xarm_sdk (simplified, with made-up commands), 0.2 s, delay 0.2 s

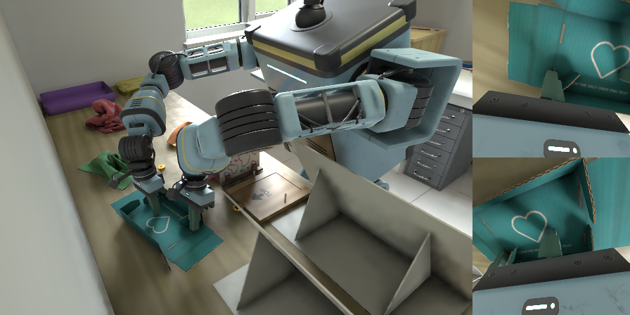R 518 -104 815, -5 16 -99, 25 -95 -17, 0. L 440 15 822, 17 13 -98, 32 -94 -7, 0. Base. Camera 594 631 1434, -36 -76 -54, -89 45 -4
right.set_servo_cartesian([517.9, -104.1, 814.8, -170.4, 0.7, 15.0])
right.set_gripper_position(0)
left.set_servo_cartesian([440.0, 15.3, 821.7, -175.7, -11.6, 17.9])
left.set_gripper_position(0)
base.move(0.0, 0.0, 0.0)

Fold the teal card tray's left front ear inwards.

right.set_servo_cartesian([518.9, -104.1, 814.8, -170.5, 0.6, 15.0])
right.set_gripper_position(39)
left.set_servo_cartesian([434.3, 41.6, 823.8, -172.0, -12.2, 18.1])
base.move(0.1, 0.0, 0.0)
